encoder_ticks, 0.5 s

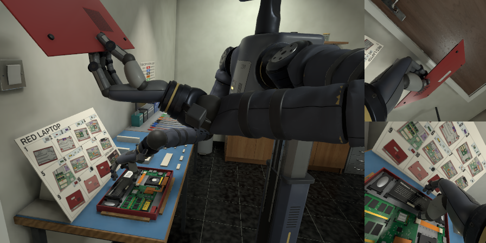R joints 16 6 -45 95 -26 -83 61, 514 -65 44, 11 -10 -99, 94 -30 14, 60, tips 15 9 125, 24 84 126, 6 85 126, -10 40 64, -22 39 57. L joints 45 90 -65 139 -55 -55 -60, 482 321 533, 49 -14 86, -86 3 50, 0, tips 15 -41 124, 20 -53 125, 3 -50 125, -12 -48 119, -28 -53 108. Torso joints 798. Base. Camera 384 724 522, -11 -95 -29, -99 10 4
2226,2122,1533,3126,1756,1104,2747,60,15,9,125,24,84,126,6,85,126,-10,40,64,-22,39,57,2560,3076,1314,3630,1424,1425,1360,0,15,-41,124,20,-53,125,3,-50,125,-12,-48,119,-28,-53,108,798,0,0,2048

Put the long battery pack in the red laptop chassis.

2241,2128,1558,3130,1836,1097,2730,31,15,23,124,24,68,125,6,68,125,-10,40,66,-22,39,60,2561,3075,1314,3630,1423,1424,1359,0,16,-80,100,19,-29,112,6,-36,117,-11,-46,118,-27,-53,108,798,0,0,2048
